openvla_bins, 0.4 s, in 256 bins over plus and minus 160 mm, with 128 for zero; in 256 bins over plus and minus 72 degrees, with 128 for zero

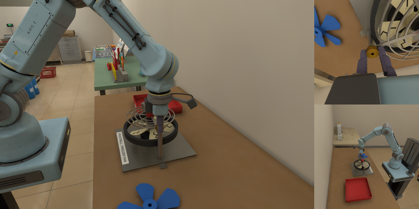R 10 70 543, 2 91 42, -9 -42 91, 25. Base. Camera 429, -2 -91 -41

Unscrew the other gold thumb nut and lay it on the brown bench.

133 127 131 127 71 102 57 128 128 128
